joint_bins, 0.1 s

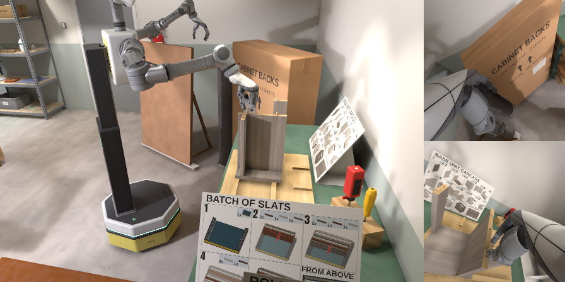R joints -27 83 35 90 61 -71 42, 400 -848 1068, 0 0 -100, 62 -78 -1, 6, tips 16 35 134, 17 66 135, 7 47 76, -11 44 68. L joints 67 65 -34 108 78 -96 43, 650 293 1187, -17 0 -98, -97 16 17, 67, tips 12 -9 134, 25 -93 135, 7 -93 136, -12 -93 132. Torso joints 859. Base. Camera -193 -1860 1509, 35 82 -45, 91 -40 -3

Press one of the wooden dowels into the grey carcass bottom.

128 129 129 128 129 127 127 16 128 128 128 128 128 128 128 128 128 128 128 128 128 128 128 128 128 128 128 166 128 128 128 128 128 128 128 128 128 128 128 128 128 128 128 128
